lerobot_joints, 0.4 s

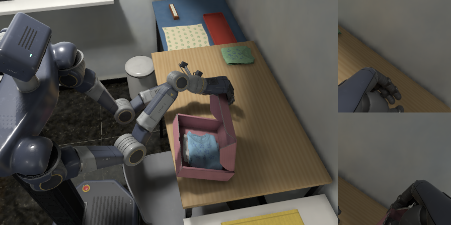R joints -33 67 -11 55 -24 -64 33, 683 150 1125, 47 7 -88, 87 12 48, 0, tips 16 34 123, 21 48 125, 6 46 124, -12 47 121, -28 48 109. L joints 2 37 23 62 41 -39 22, 739 252 967, 62 -71 -32, -74 -67 3, 9, tips 15 -34 124, 21 -59 125, 4 -59 125, -12 -59 122, -27 -62 109. Torso joints 601. Base. Camera 445 -641 1996, 1 63 -78, 100 -3 -1
{"right_j1.pos": -33.0, "right_j2.pos": 66.7, "right_j3.pos": -10.5, "right_j4.pos": 54.6, "right_j5.pos": -23.9, "right_j6.pos": -63.9, "right_j7.pos": 33.3, "right_grip.pos": 0, "right_thumb_x.pos": 15.8, "right_thumb_y.pos": 34.5, "right_thumb_z.pos": 122.8, "right_index_x.pos": 20.6, "right_index_y.pos": 47.7, "right_index_z.pos": 124.5, "right_middle_x.pos": 5.6, "right_middle_y.pos": 46.2, "right_middle_z.pos": 123.9, "right_ring_x.pos": -12.0, "right_ring_y.pos": 46.5, "right_ring_z.pos": 120.6, "right_little_x.pos": -27.8, "right_little_y.pos": 48.0, "right_little_z.pos": 108.6, "left_j1.pos": 2.0, "left_j2.pos": 37.4, "left_j3.pos": 23.4, "left_j4.pos": 61.5, "left_j5.pos": 40.9, "left_j6.pos": -39.2, "left_j7.pos": 22.1, "left_grip.pos": 10, "left_thumb_x.pos": 15.4, "left_thumb_y.pos": -34.3, "left_thumb_z.pos": 124.0, "left_index_x.pos": 21.1, "left_index_y.pos": -58.6, "left_index_z.pos": 125.2, "left_middle_x.pos": 3.8, "left_middle_y.pos": -58.7, "left_middle_z.pos": 125.5, "left_ring_x.pos": -12.3, "left_ring_y.pos": -59.3, "left_ring_z.pos": 121.8, "left_little_x.pos": -27.3, "left_little_y.pos": -61.6, "left_little_z.pos": 109.2, "t1.pos": 601.4, "forward.pos": 0.0, "left.pos": 0.0, "turn_left.pos": 0.0}

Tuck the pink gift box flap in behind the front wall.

{"right_j1.pos": -34.2, "right_j2.pos": 62.1, "right_j3.pos": -11.3, "right_j4.pos": 63.0, "right_j5.pos": -25.2, "right_j6.pos": -68.3, "right_j7.pos": 33.5, "right_grip.pos": 0, "right_thumb_x.pos": 17.1, "right_thumb_y.pos": 56.1, "right_thumb_z.pos": 114.5, "right_index_x.pos": 19.0, "right_index_y.pos": 31.4, "right_index_z.pos": 116.4, "right_middle_x.pos": 4.7, "right_middle_y.pos": 38.6, "right_middle_z.pos": 119.2, "right_ring_x.pos": -11.5, "right_ring_y.pos": 45.0, "right_ring_z.pos": 119.4, "right_little_x.pos": -27.5, "right_little_y.pos": 46.5, "right_little_z.pos": 107.8, "left_j1.pos": 2.0, "left_j2.pos": 37.5, "left_j3.pos": 23.4, "left_j4.pos": 61.3, "left_j5.pos": 40.9, "left_j6.pos": -39.2, "left_j7.pos": 22.1, "left_grip.pos": 10, "left_thumb_x.pos": 15.9, "left_thumb_y.pos": -34.9, "left_thumb_z.pos": 124.0, "left_index_x.pos": 21.2, "left_index_y.pos": -58.6, "left_index_z.pos": 125.2, "left_middle_x.pos": 3.8, "left_middle_y.pos": -58.7, "left_middle_z.pos": 125.5, "left_ring_x.pos": -12.2, "left_ring_y.pos": -59.4, "left_ring_z.pos": 121.8, "left_little_x.pos": -27.3, "left_little_y.pos": -61.2, "left_little_z.pos": 109.2, "t1.pos": 601.3, "forward.pos": 0.1, "left.pos": -0.1, "turn_left.pos": 0.0}
